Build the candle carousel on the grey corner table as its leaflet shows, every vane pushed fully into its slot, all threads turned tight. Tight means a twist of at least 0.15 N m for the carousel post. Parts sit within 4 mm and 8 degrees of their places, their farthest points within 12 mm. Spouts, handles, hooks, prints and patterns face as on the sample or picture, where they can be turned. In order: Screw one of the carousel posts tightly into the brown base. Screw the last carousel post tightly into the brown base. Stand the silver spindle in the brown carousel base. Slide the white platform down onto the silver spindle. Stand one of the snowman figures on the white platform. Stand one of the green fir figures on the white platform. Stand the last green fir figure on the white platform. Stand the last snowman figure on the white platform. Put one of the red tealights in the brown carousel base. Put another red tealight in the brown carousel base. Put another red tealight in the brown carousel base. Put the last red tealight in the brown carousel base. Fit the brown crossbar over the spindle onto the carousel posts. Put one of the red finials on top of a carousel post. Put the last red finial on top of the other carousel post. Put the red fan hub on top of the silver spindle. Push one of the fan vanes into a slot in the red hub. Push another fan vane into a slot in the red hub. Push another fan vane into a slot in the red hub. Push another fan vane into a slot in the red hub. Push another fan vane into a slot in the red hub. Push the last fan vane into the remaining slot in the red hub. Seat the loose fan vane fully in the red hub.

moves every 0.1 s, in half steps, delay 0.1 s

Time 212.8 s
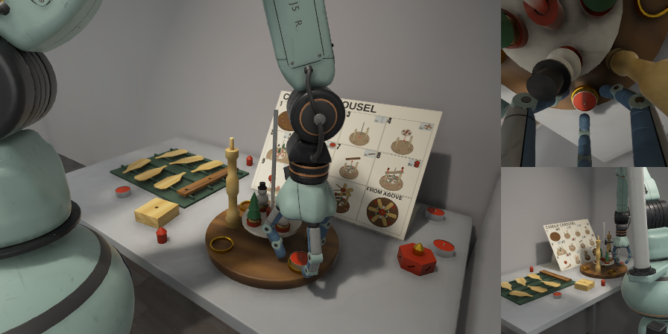C524 R523587361500600500594500466052t500466646i529517647m471517646e489445359

R525434486500478500500
R550430474500454502500
R577450466500434502500
R597476467500424500500
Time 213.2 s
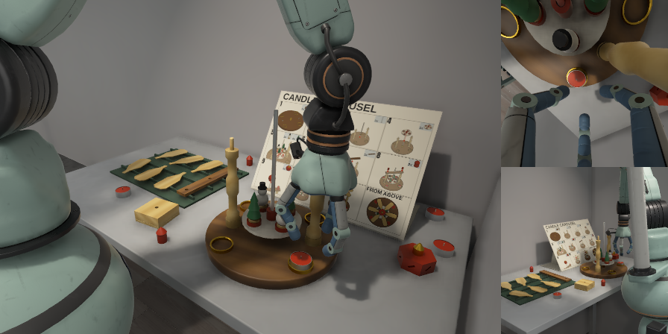C524 R533573356500600500600500496052t500466646i529517647m471517646e484440354

R605492486500420500500
R608494510500418500500
R602496534500418500500
R596498550500420498500
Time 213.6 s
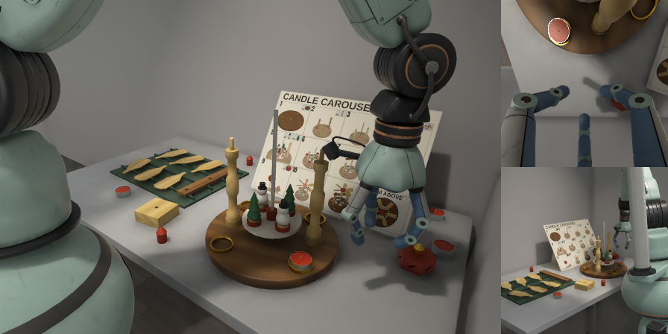C524 R556571357499600500584501554052t500466646i529517647m471517646e495448354

R598500556500418498500
R598504556500418498500
R598510554502420498500
R596514550502424498500
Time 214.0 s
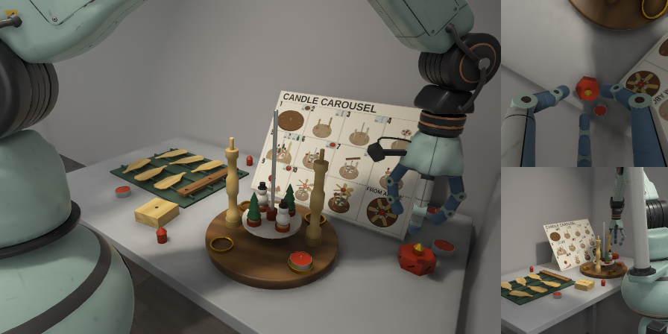C524 R577572369499600500538500592052t500466646i529517647m471517646e505463358

R597528548502442498500
R589540541500464498500
R558548527500482498500
R525546512
